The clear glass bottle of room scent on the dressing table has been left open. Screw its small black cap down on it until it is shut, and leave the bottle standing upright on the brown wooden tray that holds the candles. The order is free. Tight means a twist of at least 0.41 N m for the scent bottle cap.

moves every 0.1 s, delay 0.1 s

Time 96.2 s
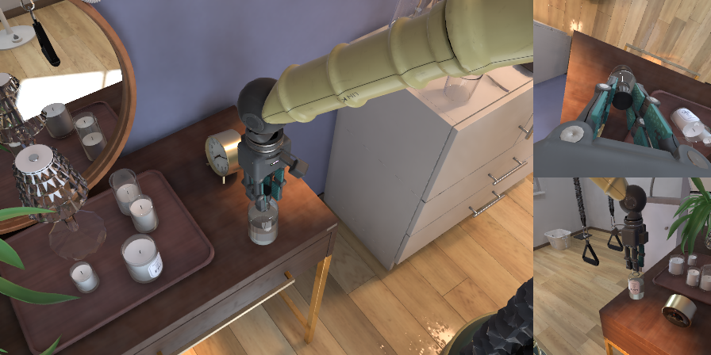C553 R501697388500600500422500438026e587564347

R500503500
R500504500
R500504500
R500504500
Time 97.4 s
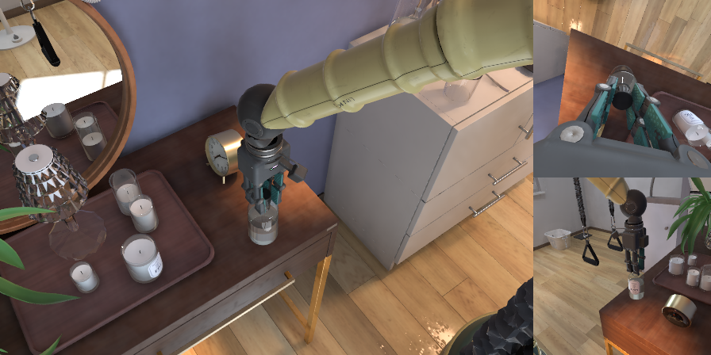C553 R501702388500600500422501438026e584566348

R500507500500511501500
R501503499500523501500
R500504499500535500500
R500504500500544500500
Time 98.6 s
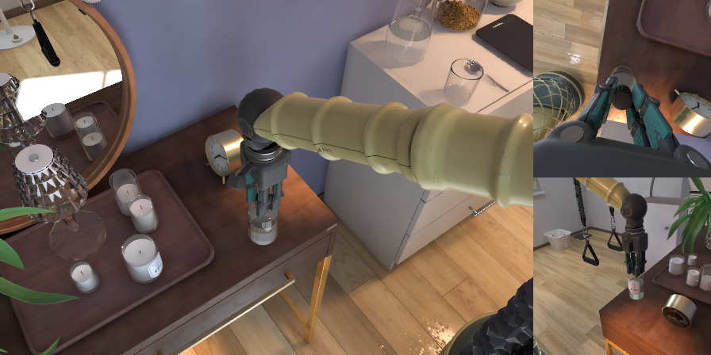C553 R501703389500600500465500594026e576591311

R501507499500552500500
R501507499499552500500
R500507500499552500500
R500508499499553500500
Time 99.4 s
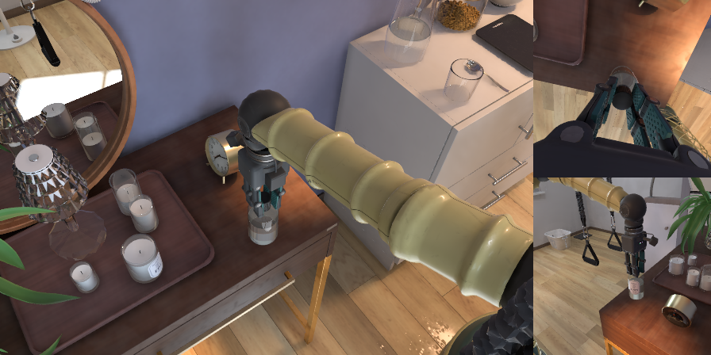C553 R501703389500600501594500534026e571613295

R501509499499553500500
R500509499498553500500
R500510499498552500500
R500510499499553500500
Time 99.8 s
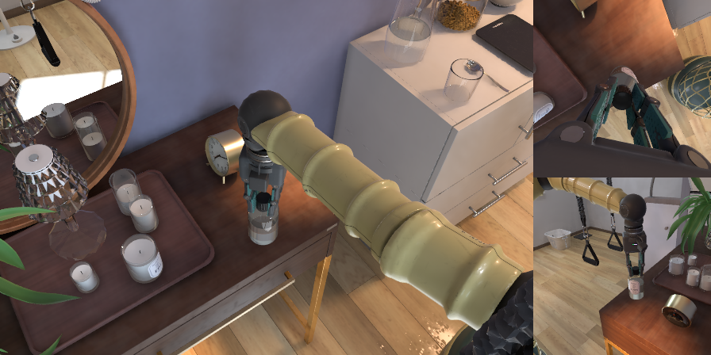C553 R501703389500600501591500458026e569622291

R501511498499551500500
R500513498499539500500
R498516499499526501500
R498519500499521501500
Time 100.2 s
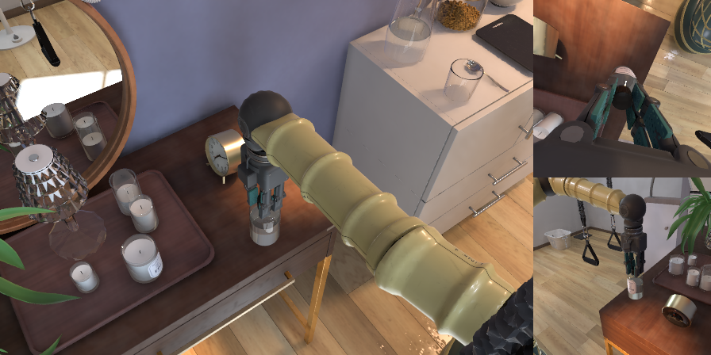C553 R501703388500600500553500415026e568628289

R498522500500521500500
R499523500500521500500
R499524500499521500500
R498524500499521499500
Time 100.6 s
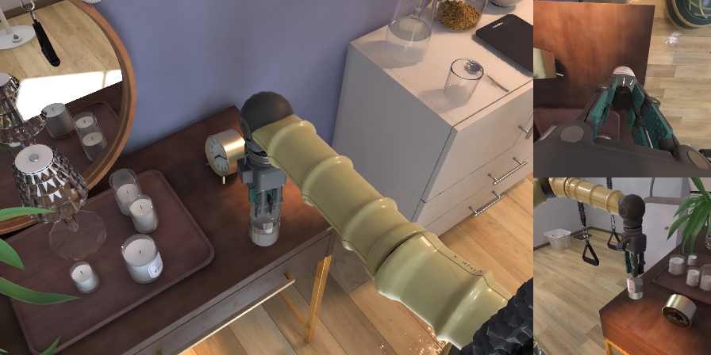C553 R501704388499600500526500403027e568630289

R498522500500520499500
R499520500500518499500e496518496
R499520501500515499500
R499520501500510499500
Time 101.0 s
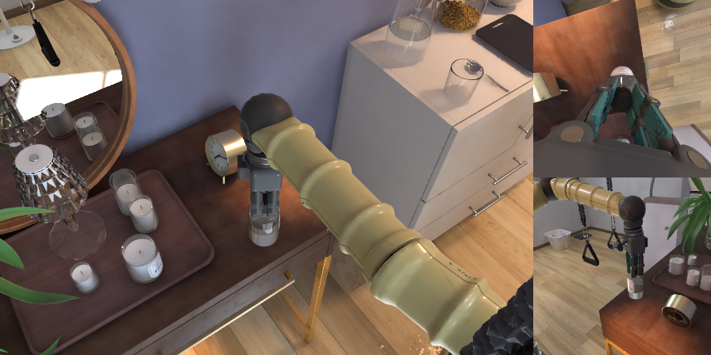C553 R501704388500600500502500400026e567633288

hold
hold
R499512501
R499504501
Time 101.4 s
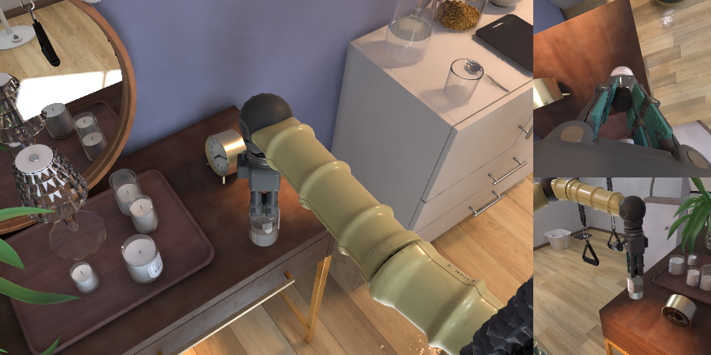C553 R501704388500600500499500400026e567633288

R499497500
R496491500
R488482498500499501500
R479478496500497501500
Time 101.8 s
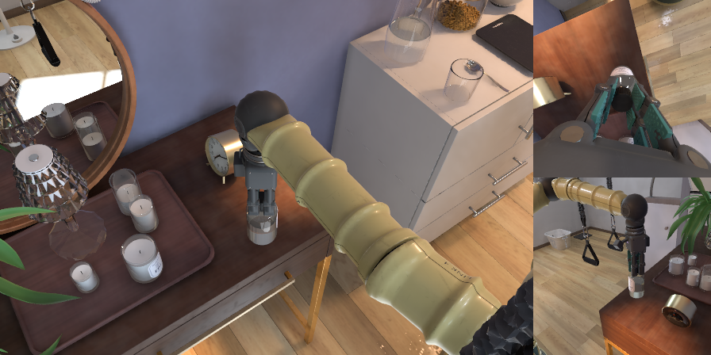C553 R498701388500600500498500400026e567632289

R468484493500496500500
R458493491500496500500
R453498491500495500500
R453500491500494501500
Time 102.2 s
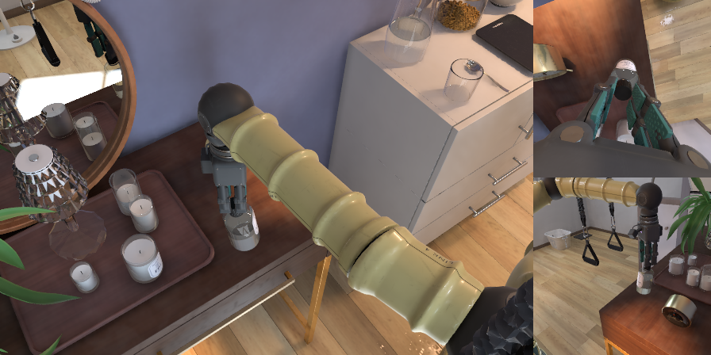C553 R481697385501600500505500400028e562631295

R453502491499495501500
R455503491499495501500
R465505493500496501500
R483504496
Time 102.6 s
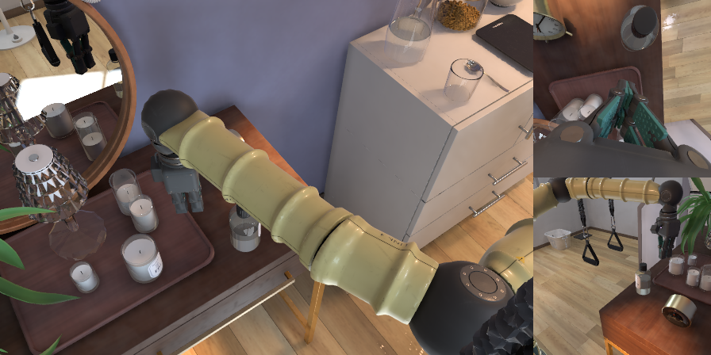C553 R462698381501600500512500401000e554634303

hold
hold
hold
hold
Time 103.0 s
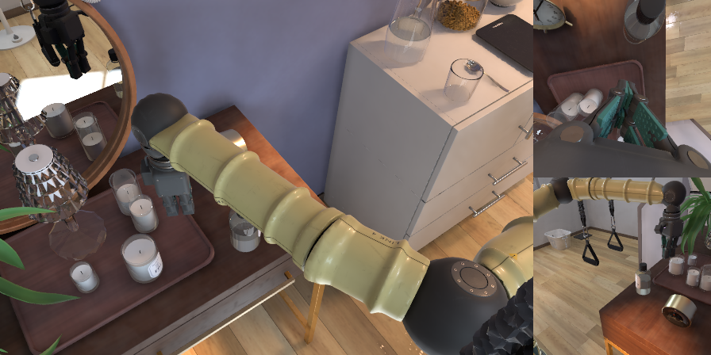C553 R461698381500600500512500401000e554635303

R506497500500500500540
R514494501500500500540
R527490503500500500540
R538488504500500500533
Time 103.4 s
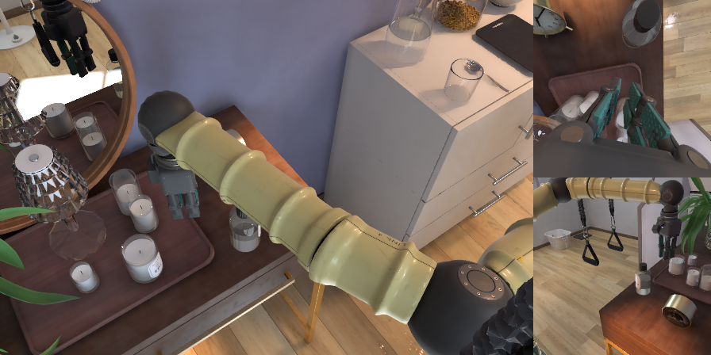C553 R467696382500600500512500401040e557633300

R546489504
R549493504
R542497504
R531499503
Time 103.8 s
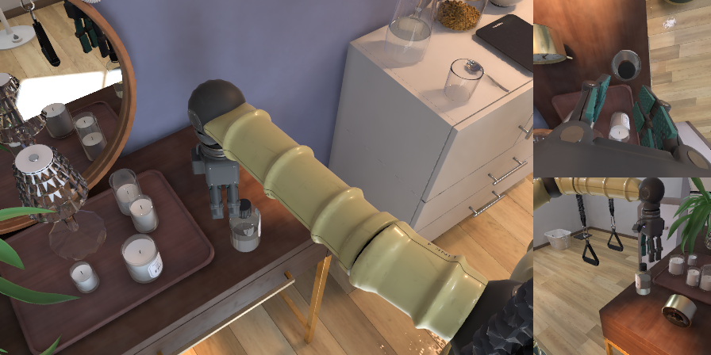C553 R486693383499600500512500401050e566628292

R518500502
R508500501
hold
hold
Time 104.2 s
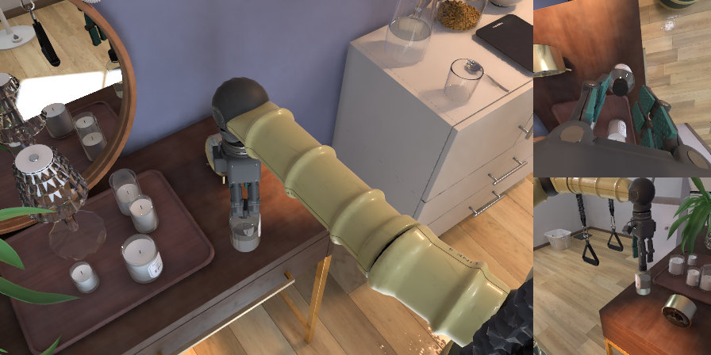C553 R491693384500600500512500401050e568627290

hold
R501504501
R501510502
R500519503
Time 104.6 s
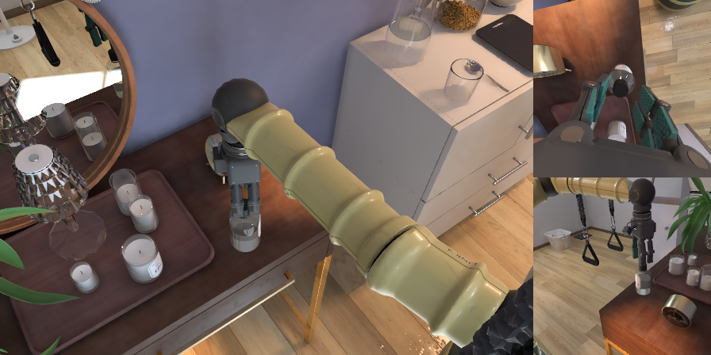C553 R492695384500600500512500401050e567628290

R500524502
R501521501
R501513501
R501506500
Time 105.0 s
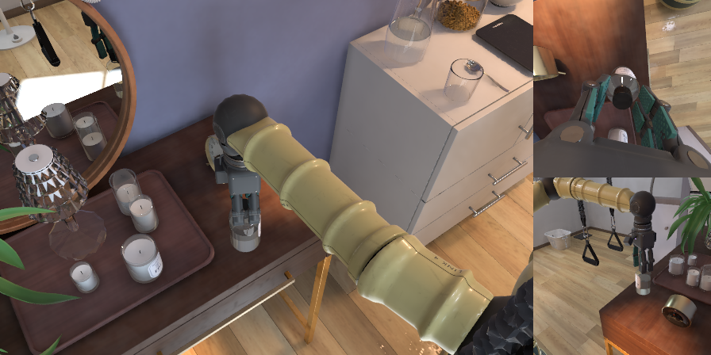C553 R492703385500600500512500401050e566632290

hold
hold
R500499500500500500460
R500499500500500500460
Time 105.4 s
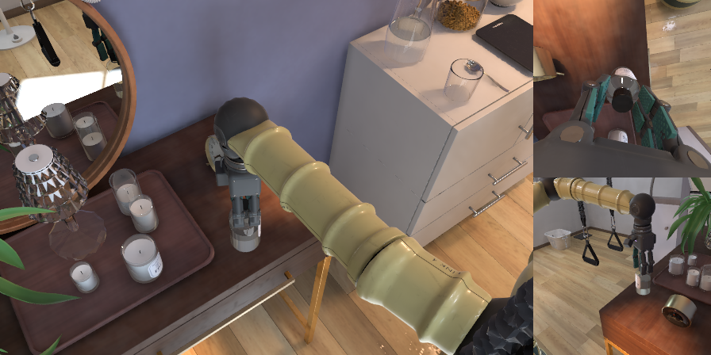C553 R492704385500600500512500401048e566632290

R500500500500500500460
R501500500500500500469
hold
hold
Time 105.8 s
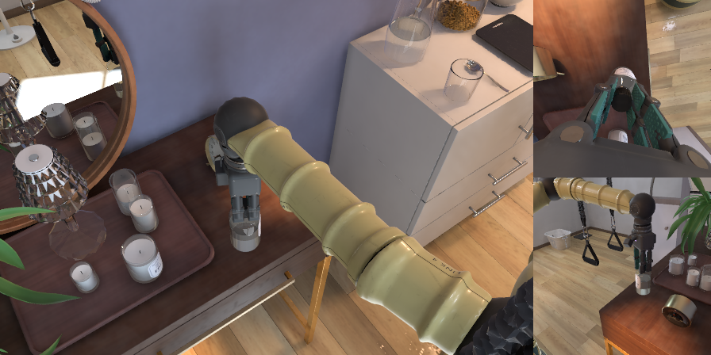C553 R492704385500600500512500401027e566632290

R499495500
R497489499
R491482498500498500500
R484479497500497500500
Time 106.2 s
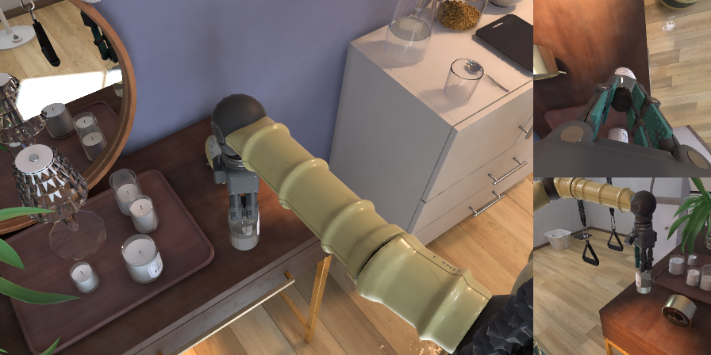C553 R490700385501600500514500401026e565630291

R474483497500496501500
R467492495500495501500
R463497494500495500500
R462499494500495501500
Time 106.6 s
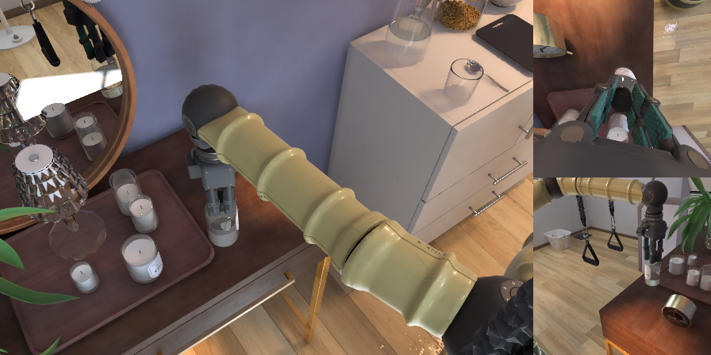C553 R476696383501600500520500402026e561630297

R463499494499494501500
R465501495499494501500
R472505496500496501500
R479508496500497501500
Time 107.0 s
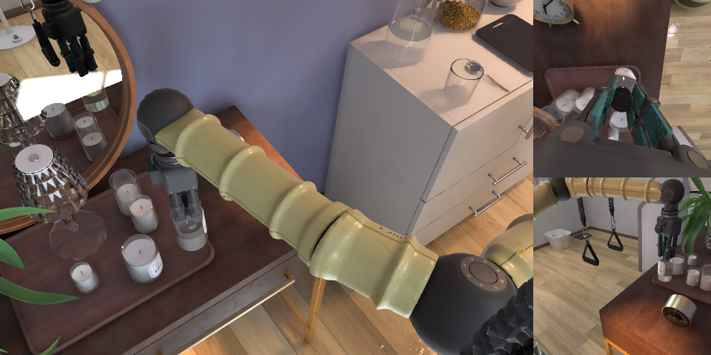C553 R461697381501600500528500404026e554633304

R488509497
R496509498500499501500
R500507499
R501504500
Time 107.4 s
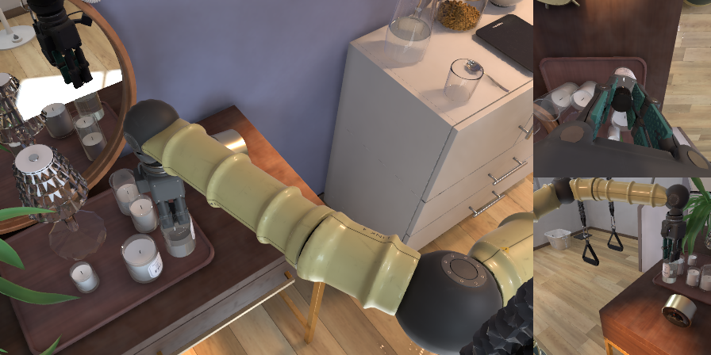C553 R458702380500600500530500404026e552635305

R501502500
R501501500
hold
hold
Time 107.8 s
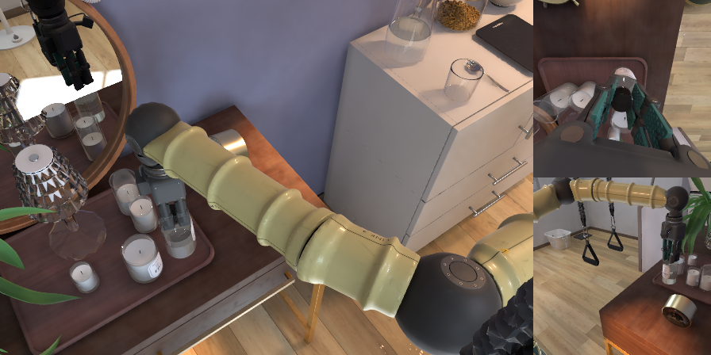C553 R458703381500600500530500404026e552636305

R500502500500500500523
hold
hold
hold
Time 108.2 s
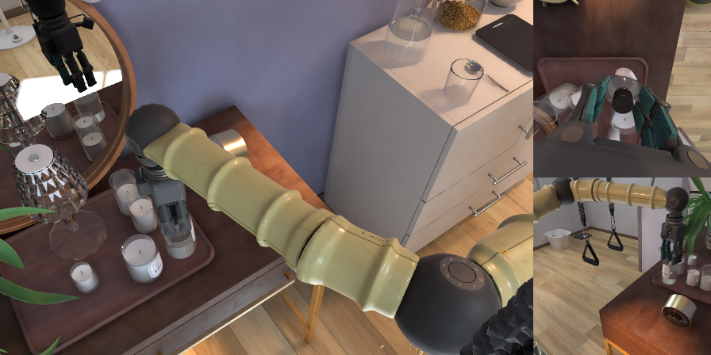C553 R458703381500600500530500404050e552636305

R501495499
R501490499
R501479500
R502467500
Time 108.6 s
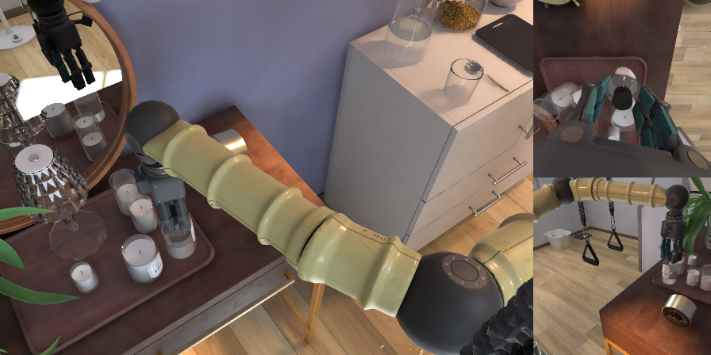C553 R458699381500600500530500404050e553634305

R507458499
R514456497
R517463497
R514475497
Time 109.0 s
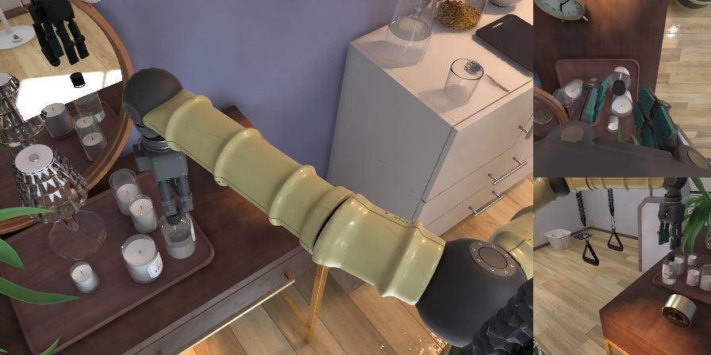C553 R463681380500600500530500404050e557625304

R508487499
R503495500
hold
hold
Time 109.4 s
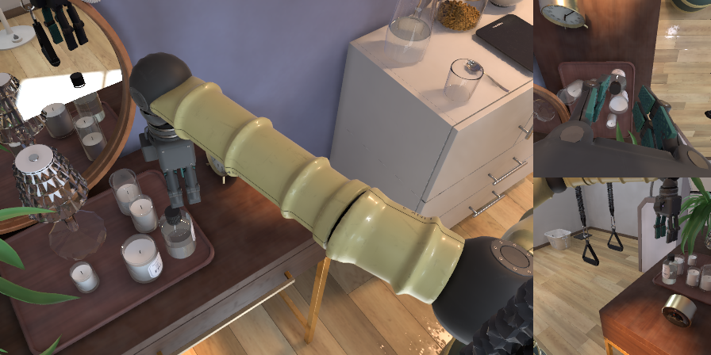C553 R465678379500600500530500404050e559623303

R501500499
hold
hold
hold
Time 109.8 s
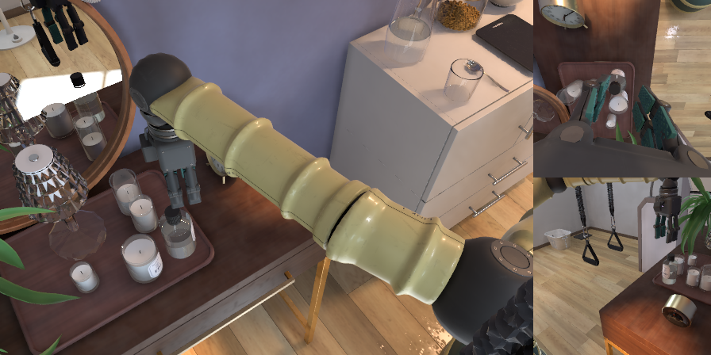C553 R465678379500600500530500404050e559623303

hold
hold
hold
hold
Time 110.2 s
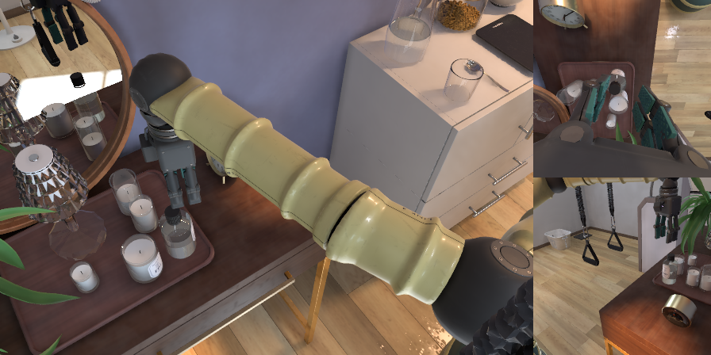C553 R465678379500600500530500404050e559623303

hold
hold
hold
hold
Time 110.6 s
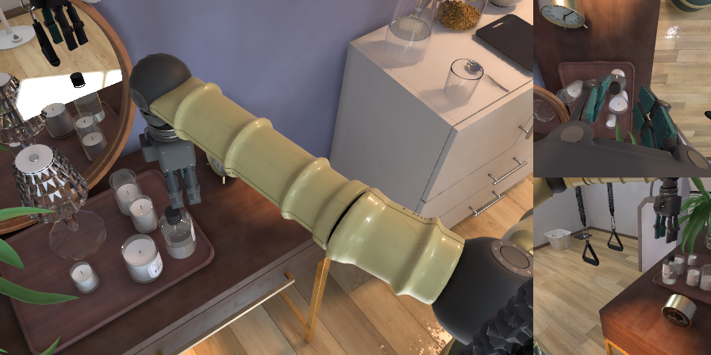C553 R465678379500600500530500404050e559623303

done
